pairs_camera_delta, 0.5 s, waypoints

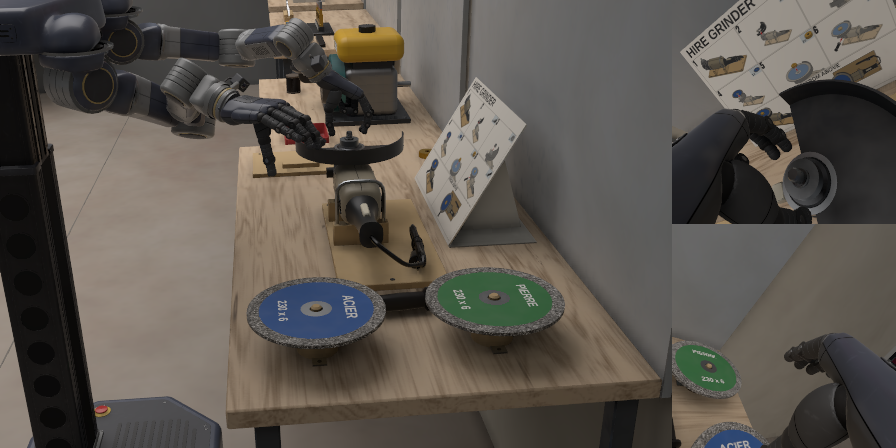R -71 -116 1389, 51 86 6, 71 -37 -60, 96, tips 15 -12 123, 21 106 124, 4 106 125, -13 107 122, -28 104 102. L 27 -216 1857, 2 93 37, -97 12 -23, 58, tips 15 -10 124, 24 -83 125, 6 -83 125, -10 -40 66, -21 -39 60. Base. Camera 738, -2 -92 -39

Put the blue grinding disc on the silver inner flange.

R: position x=+0 y=-1 z=+0 index index_x=+0 index_y=+0 index_z=+0 ring ring_x=+0 ring_y=+0 ring_z=+0 | L: position x=-126 y=-91 z=+108 rotation rx=+1.1 ry=+5.4 rz=+2.6 grip=+1 thumb thumb_x=+0 thumb_y=+0 thumb_z=+0 index index_x=+0 index_y=+0 index_z=+0 middle middle_x=+0 middle_y=+0 middle_z=+0 ring ring_x=+0 ring_y=+0 ring_z=+0 little little_x=+0 little_y=+0 little_z=+0 | base forward=+0 left=+0 turn_left=+0.0
